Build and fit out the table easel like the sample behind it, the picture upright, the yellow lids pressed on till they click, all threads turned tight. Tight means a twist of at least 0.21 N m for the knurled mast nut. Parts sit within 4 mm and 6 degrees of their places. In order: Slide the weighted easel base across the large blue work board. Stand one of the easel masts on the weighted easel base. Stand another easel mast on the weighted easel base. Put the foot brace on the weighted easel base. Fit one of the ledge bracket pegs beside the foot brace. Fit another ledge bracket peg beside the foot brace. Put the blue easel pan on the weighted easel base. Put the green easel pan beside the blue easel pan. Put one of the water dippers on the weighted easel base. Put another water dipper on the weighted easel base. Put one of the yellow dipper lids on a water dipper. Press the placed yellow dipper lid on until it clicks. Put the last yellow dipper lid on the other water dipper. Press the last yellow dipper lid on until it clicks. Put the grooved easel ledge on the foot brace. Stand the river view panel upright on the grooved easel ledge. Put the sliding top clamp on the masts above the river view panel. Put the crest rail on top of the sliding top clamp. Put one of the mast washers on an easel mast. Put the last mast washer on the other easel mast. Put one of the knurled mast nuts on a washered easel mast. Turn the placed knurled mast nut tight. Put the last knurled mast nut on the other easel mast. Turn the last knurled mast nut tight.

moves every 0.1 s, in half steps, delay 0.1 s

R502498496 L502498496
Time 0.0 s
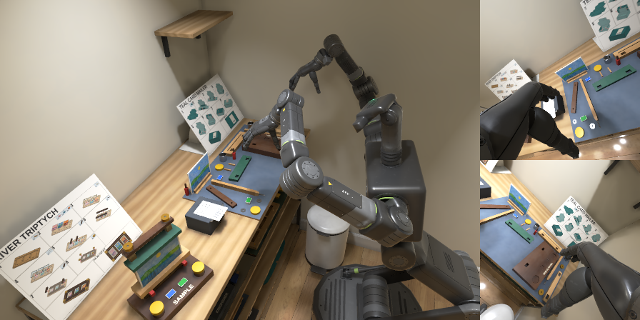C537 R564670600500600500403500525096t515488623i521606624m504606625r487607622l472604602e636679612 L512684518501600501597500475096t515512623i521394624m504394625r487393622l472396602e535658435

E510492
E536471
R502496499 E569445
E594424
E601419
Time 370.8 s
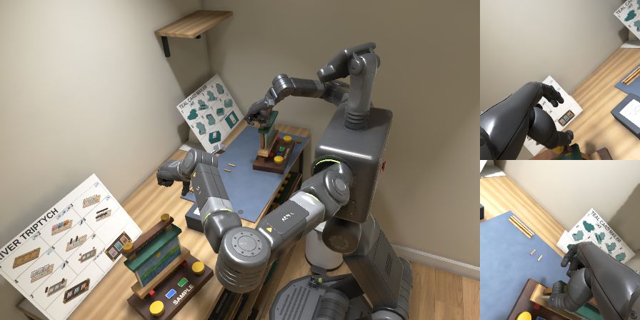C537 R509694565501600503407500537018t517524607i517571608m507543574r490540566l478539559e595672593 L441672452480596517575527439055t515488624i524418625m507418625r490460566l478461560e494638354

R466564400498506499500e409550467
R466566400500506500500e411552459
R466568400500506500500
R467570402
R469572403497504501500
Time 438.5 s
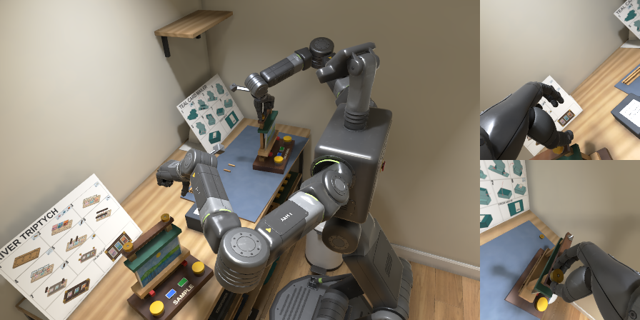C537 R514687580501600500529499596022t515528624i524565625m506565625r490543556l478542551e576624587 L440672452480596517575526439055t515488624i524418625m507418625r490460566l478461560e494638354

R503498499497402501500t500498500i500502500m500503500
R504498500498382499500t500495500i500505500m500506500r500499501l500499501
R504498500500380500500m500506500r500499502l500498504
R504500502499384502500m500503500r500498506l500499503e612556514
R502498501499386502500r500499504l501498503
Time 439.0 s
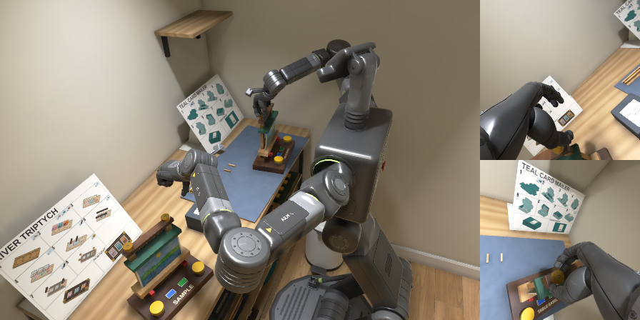C537 R514687580501600500453501588032t515523624i524570626m506571626r490542557l478540553e597630592 L441672452480596517575527439055t515488624i524418625m507418625r490460566l478461560e494638354

R500498500499392502500r500497504l501499504
R500498500499400502500r500498504
R500498500499406502500l500501503
R500500500500408500500l500500502e514510498
R499498502500408500500r500501501
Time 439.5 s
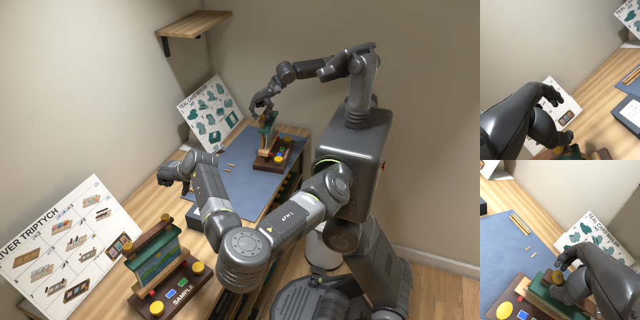C537 R515687580501600500401501517034t515522624i524571626m506571626r490539564l479539558e615641593 L441672452480596517575527439055t515488624i524418625m507418625r490460566l478461560e494638354

R497496501499428502500r500501501
R498498499499462502500r500501501
hold
R503500499500498500500
hold
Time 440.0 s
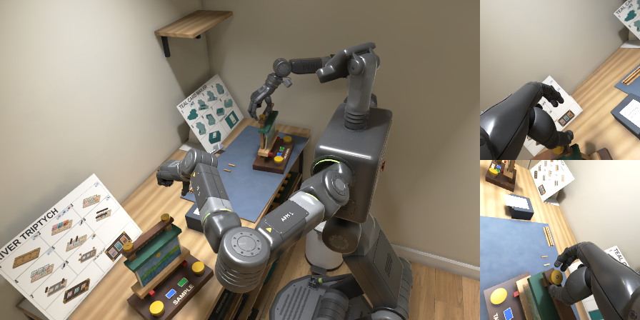C537 R514687580500600500405500469034t515522624i524571626m506571626r490540566l478539560e614642593 L440672452480596517575527439055t515488624i524418625m507418625r490460566l478461560e494638354

R500498500
R500498500t500503500i499496500m500497500
R503498499500502500500t500505500i499494500m500491500
R507500499501504498500t500505500i500494500m500495500
R504498500500508500500t500505500i500494500m500494500
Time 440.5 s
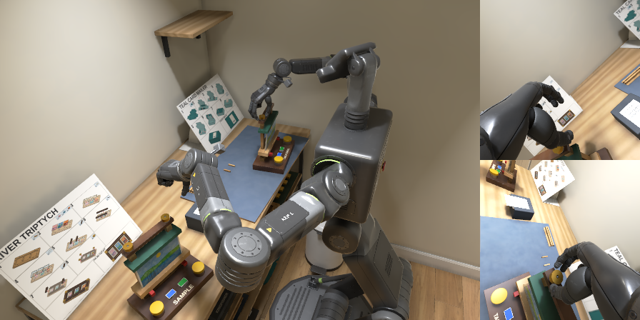C537 R514687580500600500405500469028t515525624i524568626m506568626r490540566l478539560e614642593 L441672452480596517575527439055t515488624i524418625m507418625r490460566l478461560e494638354

R503498499500510500500t500502500i500495500m500496500
R501500498500516500500t501504499i500498499m500497499
R501500498500522500500t501510497i499497498m500495497r500500497l501501498
R500500500500538500500t502514496i499496498m500494497
R502498501500554500500t502512497r500500497l501501497
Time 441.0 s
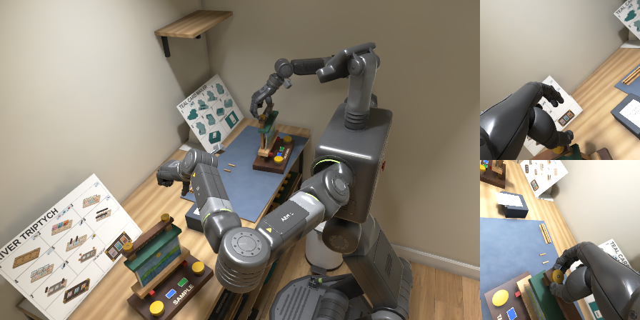C537 R515687580500600500402500480021t514528624i524563625m506564626r490540565l479539559e615642593 L441672452480596517575527439055t515488624i524418625m507418625r490460566l478461560e494638354

R503498499500572500500t502510498r500500497
R501498498500584500500t501508498l500500498
R498498499500578500500r500500497l500500498
R498498499500548500500t501510497l500500498
Rt501509498r500501497l500501498
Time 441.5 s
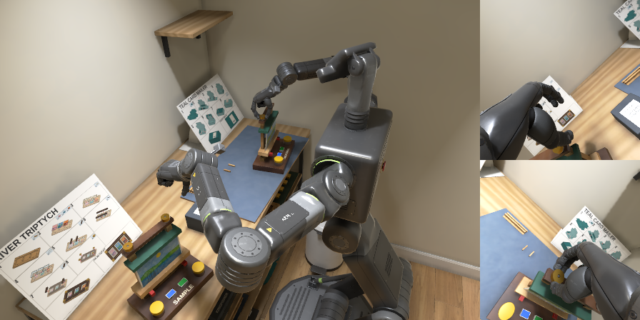C537 R515687580500600500408500538020t515528624i524563625m506564625r490540561l479540555e614641593 L441672452480596517575527439055t515488624i524418625m507418625r490460566l478461560e494638354

Rt502508498i500497500l500501498
R502498501500500500500r500501498l500501498
Rt501507498m500495498
R500498500500498500500t500503499i500499499m500498499
R497498501500496500500t499500500i500500499m500501500r500500501l500500501
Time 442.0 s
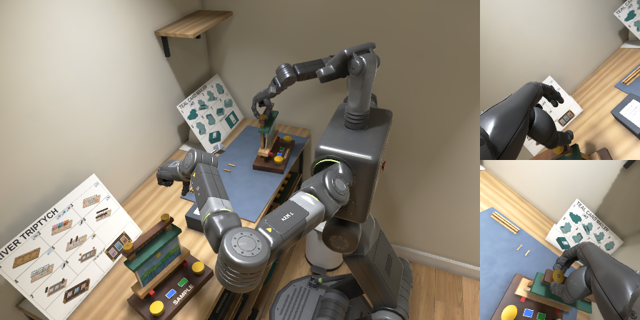C537 R515687580500600500411500545020t515528624i524563625m507564625r490541557l478541552e612640593 L441672452480596517575527439055t515488624i524418625m507418625r490460566l478461560e494638354

R497498501500488500500t500499500i500501500
R498496499500476500500t500499500i499502500m500502500
R500498500500452500500t500498500i499503500m500503500
R502498501500428500500t500496500i500505500m500505500l500499501
R502500501500414500500t500496500i500505500m500505500r500500503l500500502
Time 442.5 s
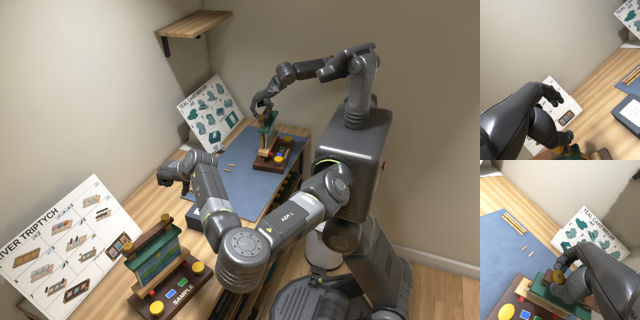C537 R514687580501600500404501528025t515526624i523565625m507567625r490541558l478541553e614641593 L441672452480596517575527439055t515488624i524418625m507418625r490460566l478461560e494638354

R500498500500408500500m500503500r500500504l500500503
R500498500500406500500i500502500r500499503l500500503
R500498500500398500500r500500502
R498500499499390502500r499500502l500500502
R498498499497390501500
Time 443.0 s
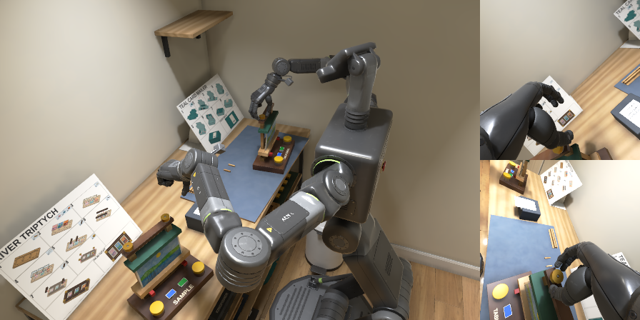C537 R515687580501600501413501452034t515522624i523571625m507571625r491541562l478541557e611643594 L441672452479596517575527439055t515488624i523418625m507418625r490460566l478461560e494638354

R499498497498388499500r500500502
R499498497500386500500r500500502l501499501e401490497
R501500498500388500500
R501498498500386500500e396484483
R501498498500394500500r500499501l500499501
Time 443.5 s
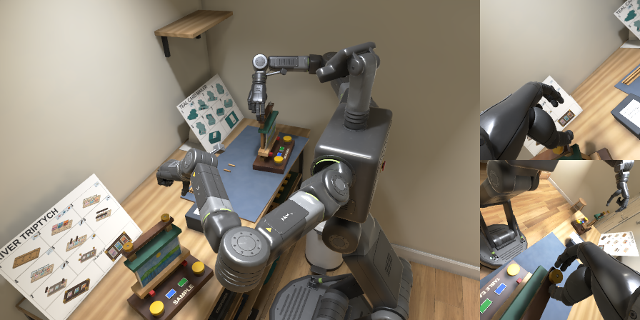C537 R514687580500600500489500401034t515522624i524571625m507571625r490541565l478540559e588642594 L440672452480596517575527439055t515488624i523418625m507418625r490460566l478461560e494638354

R501498498500430500500
hold
R504498502
hold
hold
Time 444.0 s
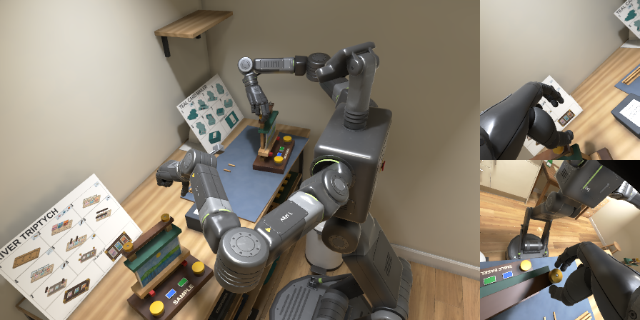C537 R514687580500600499539499408034t515522624i524571625m507571625r490540566l478539560e576640592 L440672452480596517575526439055t515488624i524418625m507418625r490460566l478461560e494638354

hold
R504500500t500502500i500498500m500497500
R506502501t500508500i500493500m500491500
Rt500507500i500494500m500494500
Rt501506499i500498500m500497499r500501499l501500499
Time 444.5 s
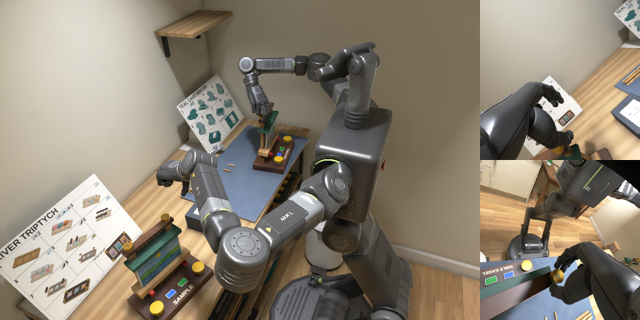C537 R515687580500600500538500408025t515526624i524567625m507566626r490540566l478539560e576641592 L440672452480596517575526439055t515488624i524418625m507418625r490460566l478461560e494638354

R503498499502502501500t501512497i499496499m499496498r500500497l501500497
Rt502518494i499493498m499492496
R503498499500506500500r500500497l501500497e504494500
R503498499500510500500t501514496i499493498m500491497r500500497l501501497e506494501
R503496499500522500500t501511498i499495499m500493498r500500497e516496504
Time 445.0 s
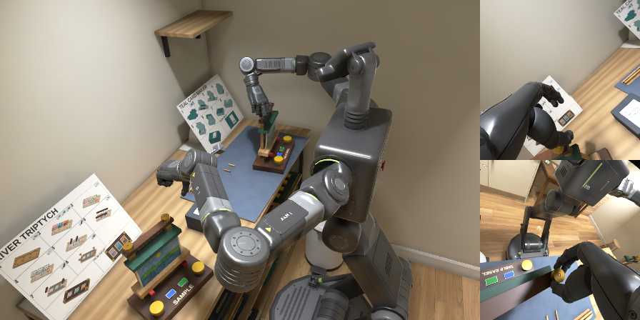C537 R515688581500600500536500407020t515530623i523565625m506565625r490540562l479539556e577640592 L440672452480596517575526439055t515488624i524418625m507418625r490460566l478461560e494638354

R504496497500538500500r500500497l500500498
R503498499502570501500t502512497r500501497l500500498
R503498499502600501500l500500498e591506515
R504498500501618503500t502513496i500495498r500501498l500501498
R504498500499622502500t502515495i499494498m500492497
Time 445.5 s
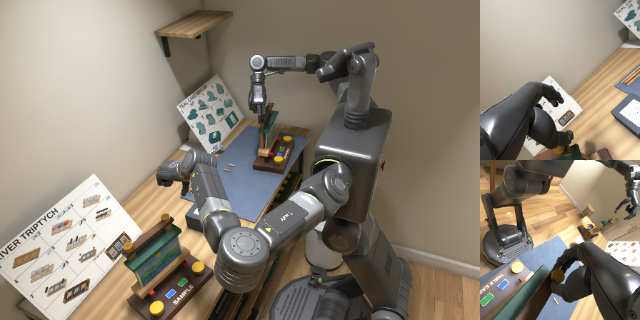C537 R515688580501600501481501402020t514530624i523564625m506565625r490541558l479540553e588641594 L440672452480596517575526439055t515488624i524418625m507418625r490460566l478461560e494638354

R503498499499620502500t502517495i499493498m500491497r500501498l500501499e604512499
R501498498499614502500t502517494m500490496l500501499
R501498498501606503500r499501499
R500498500501600503500i499493498m499490496r499502499
R500498500502598501500t502513496i499495498m499492497
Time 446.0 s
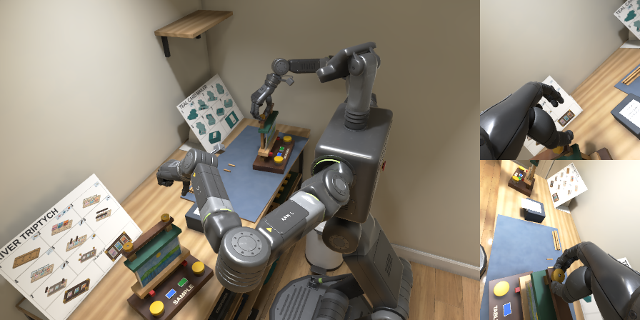C537 R515688580501600501408501461019t514530624i523564625m507565625r490542556l478541551e612644594 L441672452480596517575527439055t515488624i524418625m507418625r490460566l478461560e494638354

R500498500500596500500t502511497i499496499e513490496
R500498500500594500500t503511497m500493497
R499498502499572502500
R499498502501540503500
Rt504513497i499496499m499491497
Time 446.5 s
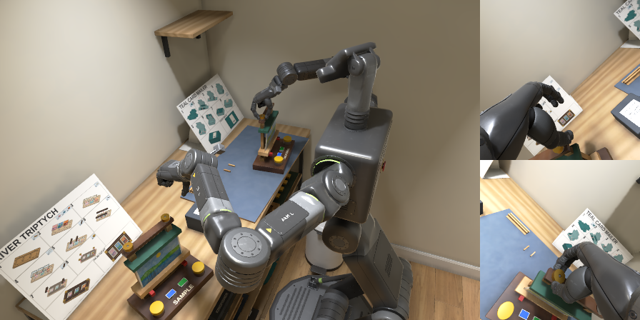C537 R515688580500600500405500531020t513530624i523563625m507566625r490543556l478542551e615642593 L441672451480596517575527439055t515488624i524418625m507418625r490460566l478461560e494638354

Rt504515496i499495499m499489497
Rt504517495i499494498m499489496
Rt505522492i499491497m499486494
Rt506531487i498487495m499482491
R500498500498506499500t506532486i498487495m499481491
R498498499498526499500t507533486i498486495m498480491
R496498498501546498500i498486495
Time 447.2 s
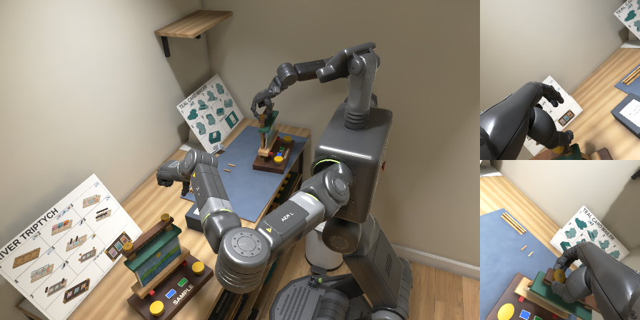C537 R515688580500600500406500535018t513531623i523562624m507566625r490543556l478542551e614642593 L441672452480596517575527439055t515488624i524418625m507418625r490460566l478461560e494638354

R496498498501556498500t507533485
R495498497500560500500
R496498498500562500500e446468500
R498498499502562501500
R500498500502560501500
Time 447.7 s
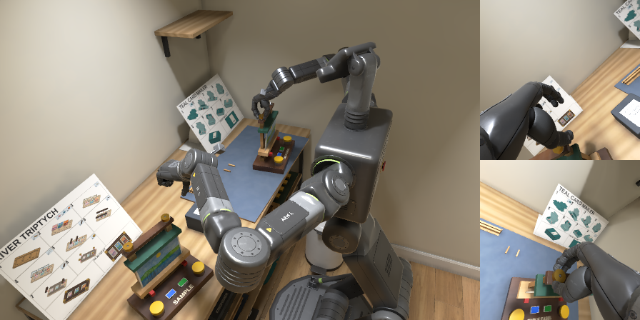C537 R514688580501600500431500572017t512532623i524562624m504565625r490543556l478542551e604637594 L441672452480596517575527439055t515488624i524418625m507418625r490460566l478461560e494638354

R500498500500560500500
R499498502500562500500t511532486i497486495m501480491e436472490
R499498502500562500500
R500498500500562500500
R500498500500562500500t514532486
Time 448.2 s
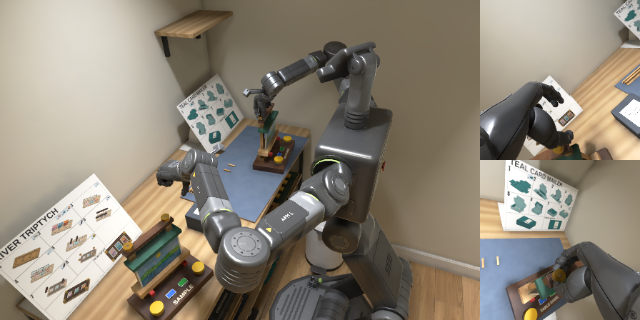C537 R514688580500600501476499597016t509532623i525561624m505565625r490543556l478542551e589630592 L440672452480596517575527439055t515488624i524418625m507418625r490460566l478461560e494638354

R502498501500562500500e446484483
R502498501500556500500e454476481
R502498501500536500500t516532485i496487495m500479490
hold
Rt518532485
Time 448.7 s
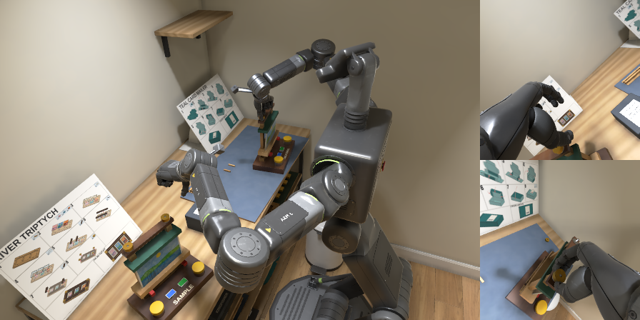C537 R513688580501600501521499598015t508532623i525560624m506566626r490543556l478542551e578626588 L440672452480596517575526439055t515488624i524418625m507418625r490460566l478461560e494638354

hold
Rt519533485
hold
Rt520533484i495486494m499478489
R504498500500500500500t513521493i497492497m499486495
R504496502500494500500t502504499i500498499m499497499
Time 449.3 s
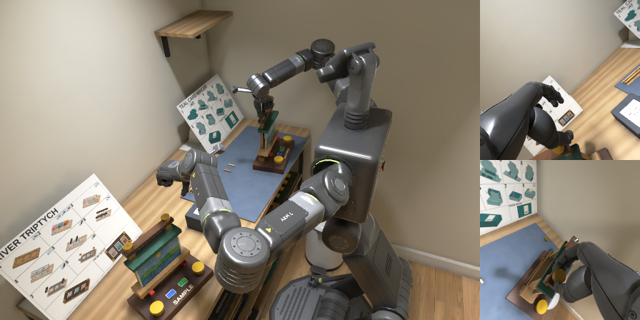C537 R513688580501600501521499598016t509532623i525560624m507566626r490543556l478542551e577626588 L440672452480596517575527439055t515488624i524418625m507418625r490460566l478461560e494638354

R503494504499486502500t499500500i500501500m499500500
R503496504499480502500t500499500i500502500m500501500
R503496504500478500500t501499500i500502500m500502500
R504498502500484500500t501499499i500502500m500503500
R502498501500490500500t503493500i500508501m500507500r500498502l500499502
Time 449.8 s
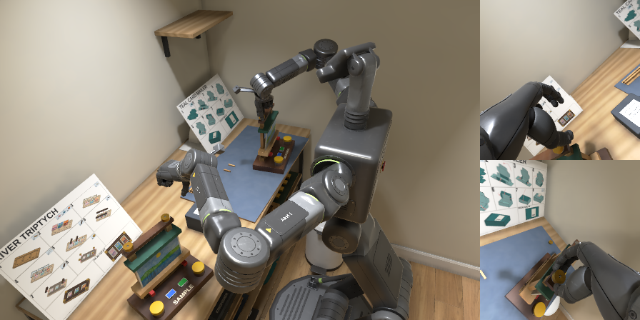C537 R514687580500600501509499600022t508528624i526562624m506568626r490543556l478542551e581627589 L440672452480596517575527439055t515488624i523418625m507418625r490460566l478461560e494638354

Rt505490500i499510501r500499504l500499503
R500498500500498500500t506492501m500503500r500497504l501497504
Rt504497500i499504500m500500499r500499506l501499505
Rt502501500r500499503
R503496499t501500500i499502500r500500502l500500503
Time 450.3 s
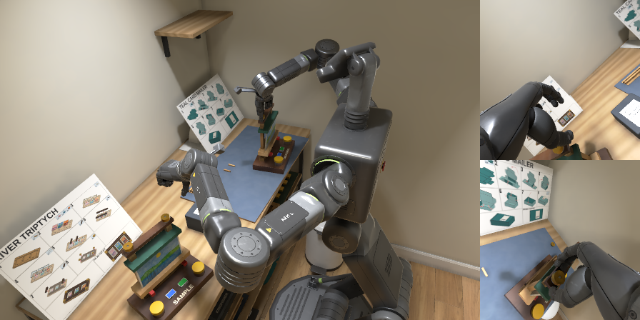C537 R513687581500600501504499600039t514519624i525572625m506574626r490540561l478539555e582627590 L440672452480596517575527439055t515488624i524418625m507418625r490460566l478461560e494638354

R504476502m500501500r500500502
R506450510498498499500l500500502
R515448541497486496500r500500502
R525466578496472495500r500500502l501500501e576512514
R527488601496458495500e592530518
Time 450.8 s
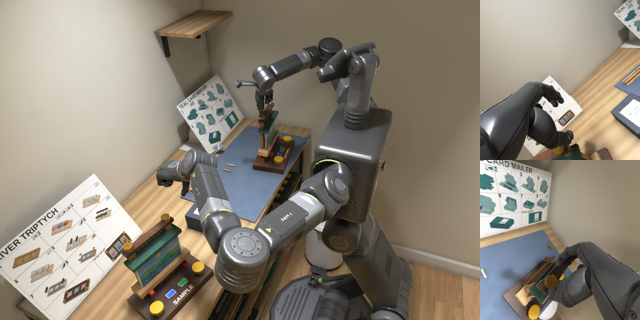C537 R514680583501600500500500600040t515519624i524574625m506574625r490540565l478539559e586626590 L440672451480596517575527439055t515488624i523418625m507418625r490460566l478461560e494638354

R522502603495448497500e591540515
R514508595496442500500e580544510
R510508590497440501500
R506508586499440502500
R505510583497440501500
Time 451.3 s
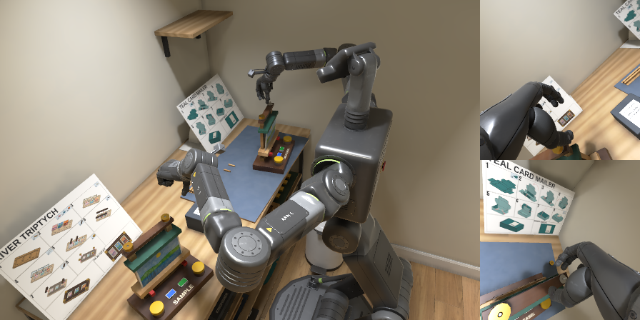C537 R519680607504600496458505591040t515519624i524574625m506575625r490540566l479539560e607635593 L441672452480596517575527439055t515488624i524418625m507418625r490460566l478461560e494638354

R506514584497438501500
R506520584498440504500
R506534586498440504500
R506552589498440504500
R506576584500446504500
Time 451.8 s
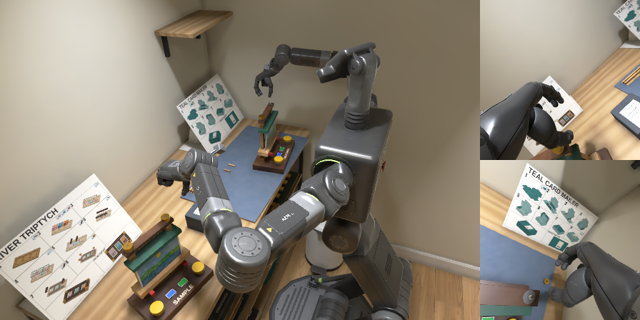C537 R521685629505600496419506558040t515519624i524574625m506575625r490540566l479539560e613642593 L441672452480596517575527439055t515488624i523418625m507418625r490460566l478461560e494638354

R507598573502454505500e464522509
R505616556503466504500e463528506
R504624540503480504500e462538508
R504630527503488504500e464544504
R505628521504492505500
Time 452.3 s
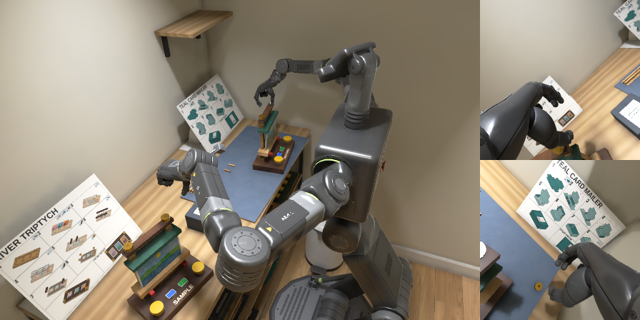C537 R522710646503600497404504527040t515519624i524574625m506575625r490540566l479539560e604649595 L441672452480596517575527439055t515488624i524418625m507418625r490460566l478461560e494638354

R503616515
R503606511503496504500
R503586508
R502566505
R500536500
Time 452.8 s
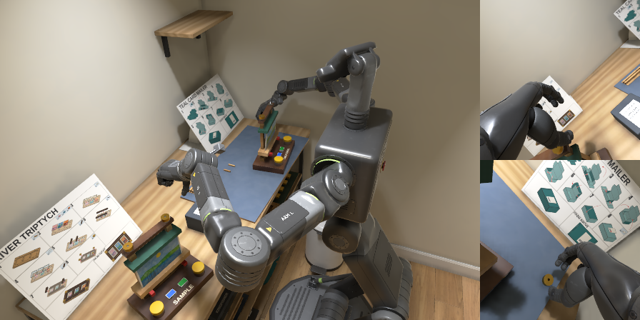C537 R523739650501600499403501522040t515519624i524574625m506575625r490540566l479539560e596662595 L441672452480596517575527439055t515488624i524418625m507418625r490460566l478461560e494638354

R501512498
hold
R501496498
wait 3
R499496497
hold
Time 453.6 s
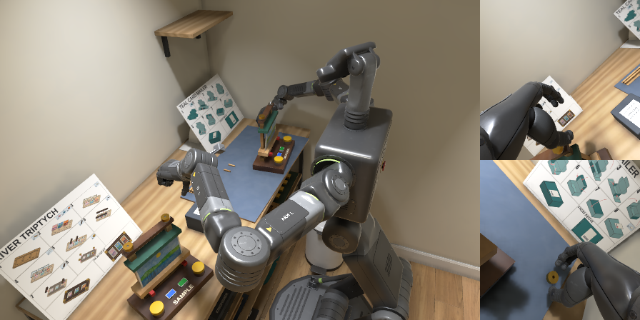C537 R523744651500600500403500522040t515519624i524574625m506575625r490540566l479539560e594665595 L441672452480596517575527439055t515488624i524418625m507418625r490460566l478461560e494638354

hold
R500496500
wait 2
R498510499
R496522500502500501500
R496528500
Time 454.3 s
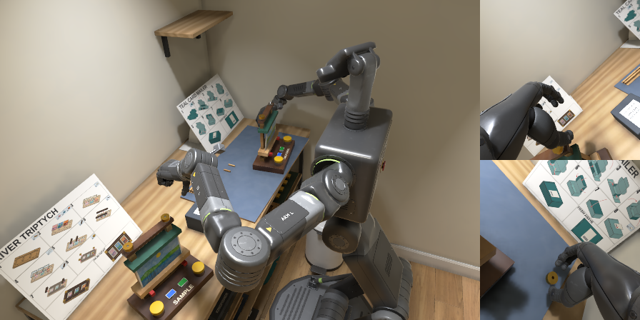C537 R523744651500600500403500522040t515519624i524574625m506575625r490540566l479539560e593666594 L441672452480596517575527439055t515488624i524418625m507418625r490460566l478461560e494638354

R496524498
R498518499
R500512500
R501506498
R501500498
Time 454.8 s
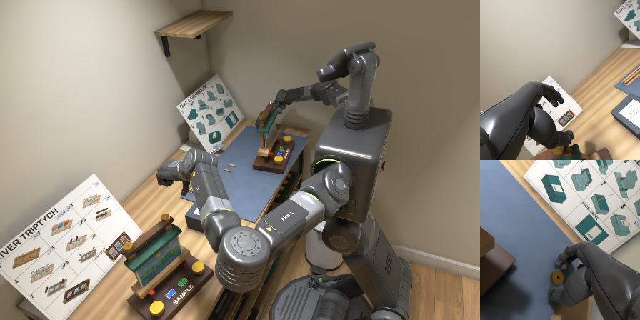C537 R522750651500600500403500522040t515519624i524574625m506575625r490540566l479539560e590670593 L441672452480596517575527439055t515488624i524418625m507418625r490460566l478461560e494638354

hold
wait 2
Rt500505500i500495500m500495500
Rt500510500i500490500m500489500
Rt500511500i500489500m500488500
Rt500509500i500496500m500495500
